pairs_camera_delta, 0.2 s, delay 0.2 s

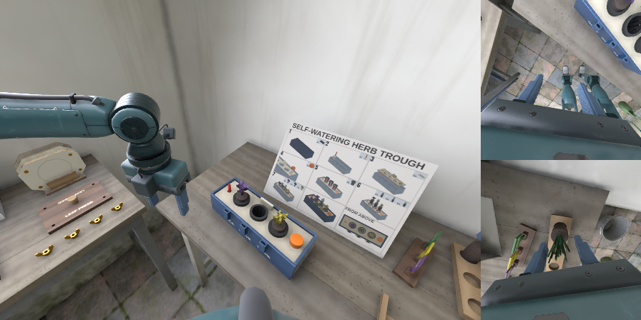R 666 204 485, -1 78 62, 97 16 -20, 52. L -159 98 416, -1 78 63, 95 20 -23, 67. Base. Head 4 38. Camera 577, 0 -79 -62

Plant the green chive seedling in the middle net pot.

R: position x=+0 y=+32 z=+25 grip=-3 | L: position x=+0 y=+0 z=+0 grip=+1 | base forward=+0 left=+0 turn_left=+0.0
